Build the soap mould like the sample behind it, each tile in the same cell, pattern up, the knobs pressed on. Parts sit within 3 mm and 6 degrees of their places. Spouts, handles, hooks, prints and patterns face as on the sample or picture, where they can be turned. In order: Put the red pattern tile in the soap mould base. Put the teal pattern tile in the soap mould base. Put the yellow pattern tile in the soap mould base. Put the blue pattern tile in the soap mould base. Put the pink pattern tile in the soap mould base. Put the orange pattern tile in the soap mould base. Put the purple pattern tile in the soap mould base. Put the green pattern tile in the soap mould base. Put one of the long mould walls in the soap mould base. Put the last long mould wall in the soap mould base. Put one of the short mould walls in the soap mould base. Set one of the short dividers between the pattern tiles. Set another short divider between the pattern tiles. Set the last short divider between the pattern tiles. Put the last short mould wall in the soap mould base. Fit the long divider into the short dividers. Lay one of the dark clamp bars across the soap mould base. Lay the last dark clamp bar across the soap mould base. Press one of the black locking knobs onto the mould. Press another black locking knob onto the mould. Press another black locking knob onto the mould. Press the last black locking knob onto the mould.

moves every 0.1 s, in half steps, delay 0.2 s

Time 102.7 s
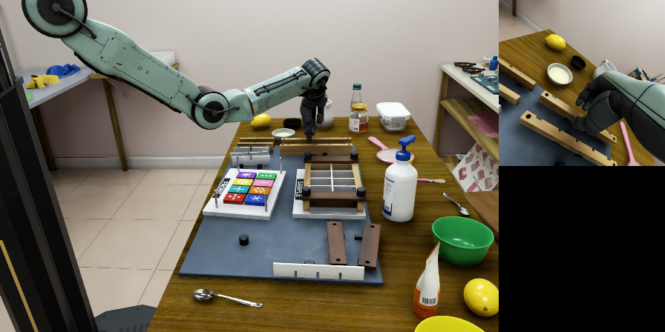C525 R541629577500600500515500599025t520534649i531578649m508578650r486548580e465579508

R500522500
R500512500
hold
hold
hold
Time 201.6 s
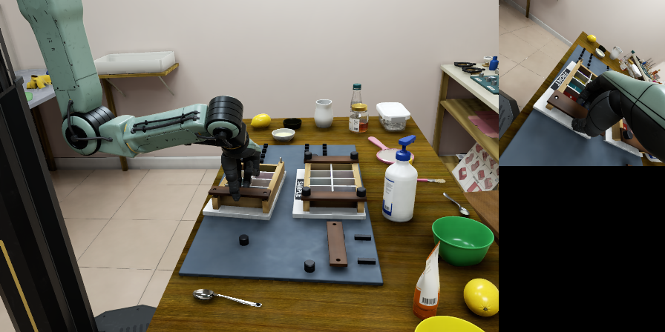C525 R484623476498600499525501597032t519530649i530581650m508581650r487551567e402577473

R500512500
R498510499
hold
R500500500
hold
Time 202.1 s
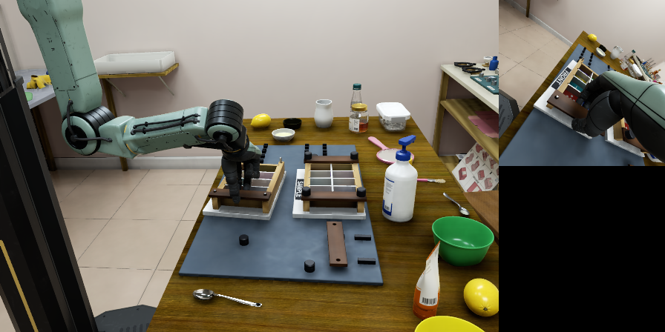C525 R484625476498600499525501597032t519530649i530581650m508581650r487551567e402577473

Rt500508498i500495499m500497499r500501500
Rt500503500i500498500m500499500
R500502500t500499500i500501500m500501500r500499500
Rr500499500
Rt500499500i500501500m500501500
Ri500501500m500501500
Rt500497500i500503500m500503500
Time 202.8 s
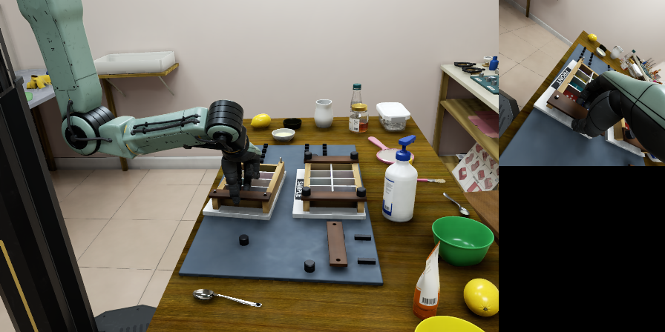C525 R484625476498600499525501597035t519528649i531582650m508583650r487550567e402577473

Rt500495500i500506500m500505500r500499503
R500496500t501497500r500499506
R500478500r500497508
R503458497500502500500r500499507
R518454486500512500500r500500506
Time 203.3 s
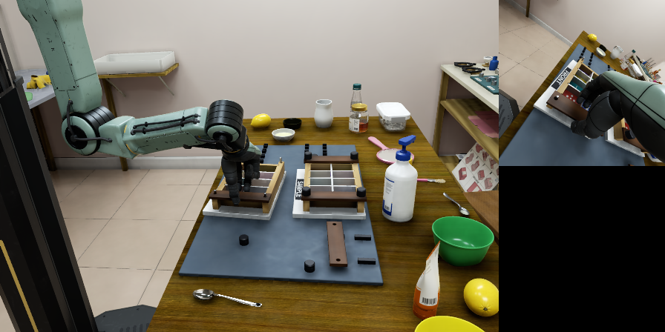C525 R484624476498600499525501597044t519525649i531588651m508587650r487549572e402577473

R538462475500528500500
R557486460500544500500r500500503
R570508451500554500500
R575516446499558498500
R577516446499558498500
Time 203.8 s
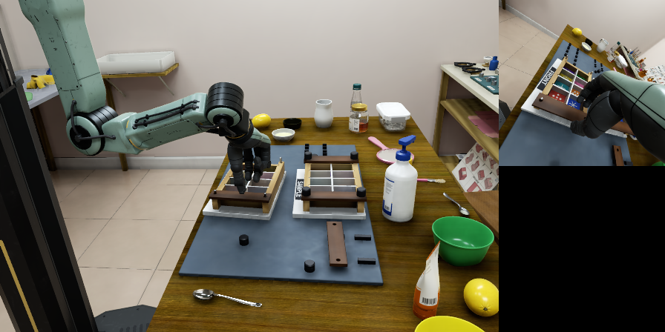C525 R494616469498600500549501587044t520525649i531588651m508588650r487548579e407576470

R577516446499558498500
R577516446499560498500
R575518446499560498500
R575516446497558497500
R574516448497558497500
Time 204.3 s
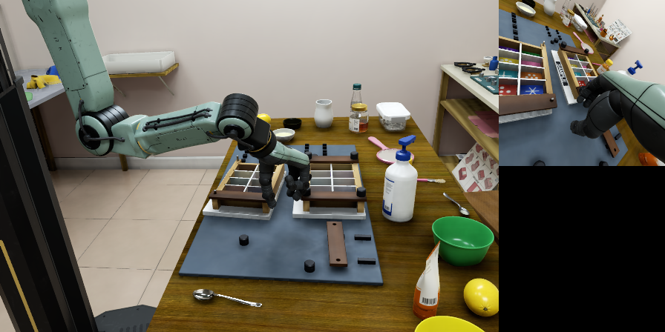C525 R515621455498600501588501548044t520525649i531588651m508588650r487548580e414575467

R576516448497558497500
R571516451497556497500
R561516459497548497500
R536522475499528498500
R515528492499512498500
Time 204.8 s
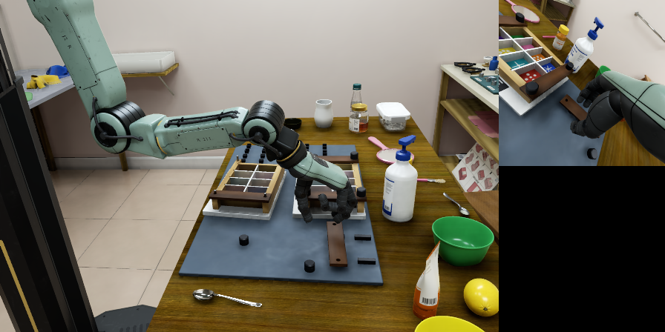C525 R535625440499600501600501497044t520525649i531588651m508588650r487548580e425573465

R502522499
hold
hold
hold
R500514500
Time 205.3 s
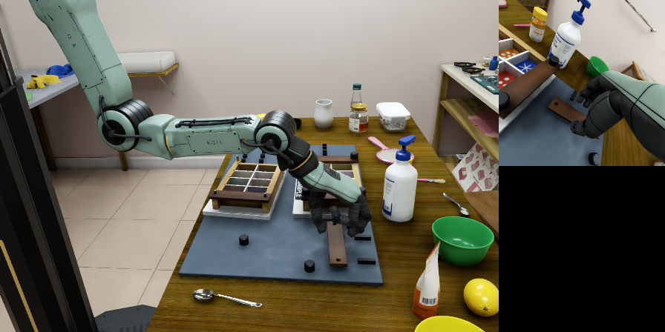C525 R538629438500600500599500487044t520525649i531588651m508588650r487548580e426572464

R500526500
R500528500
R498524499
R500514500
hold
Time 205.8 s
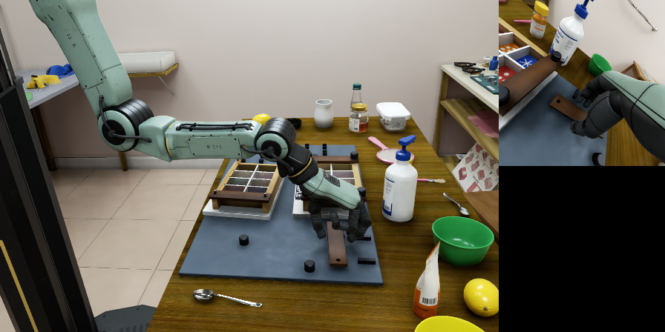C525 R538634438500600500599500488044t520525649i531588651m508588650r487548580e426572464

R500498500
hold
Rt500502500i500496500m500498500
R500502500t500505500i500493500m500495500
Rt500505500i500493500m500495500
Rt500505500i500493499m500495500
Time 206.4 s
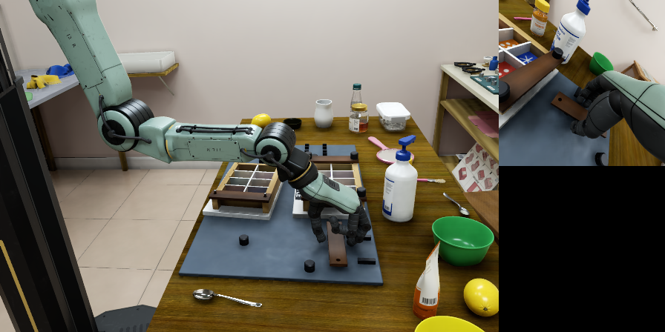C525 R538636438500600500599500488042t520526649i531586651m508587650r487548580e426572464

Rt500504500i500493499m500495500
Rt500499500i500498500m500495500
Rt500503499i500498499m500499499
Rt500508498i499497499m500499499r500500498
R500498500t501513498i499495499m500498499r500500496
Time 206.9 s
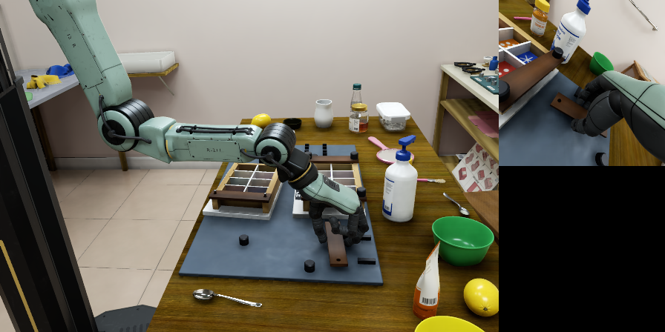C525 R538636438500600500599500488034t520527649i531580651m508580650r487548580e426572464

R500478500t501512498m500496499
R500456500i499494499r500500496
R500444500i499493498m499494498r500500497
R499442502r500500497
R496440505500498500500r500500497
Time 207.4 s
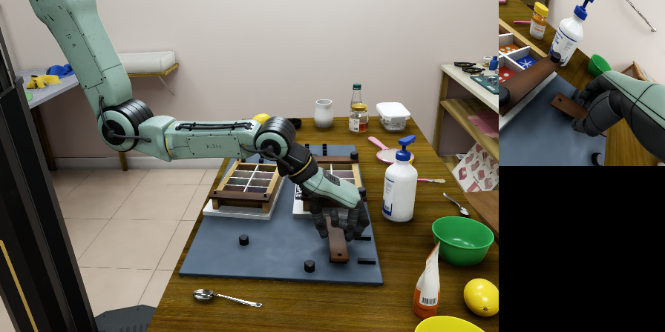C525 R538629438500600500599500488032t519530649i531581651m509582650r487548575e426572465

R494440513500494500500
R480454542499480502500m500496499r500501497
R466472572499466502500
R457488590502460501500r500501497
R455494596502456501500
